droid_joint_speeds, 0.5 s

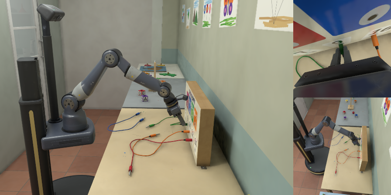R joints 28 48 66 8 37 -14, 643 -294 59, 47 -16 -87, -33 -94 0, 12. Torso joints 378. Base. Camera 22 -1516 612, 30 91 -29, 95 -31 1

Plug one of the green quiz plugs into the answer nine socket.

[0.00, 0.01, -0.02, 0.00, 0.01, 0.00, 1.00, 0.000, -0.001, 0.000, 0.000]
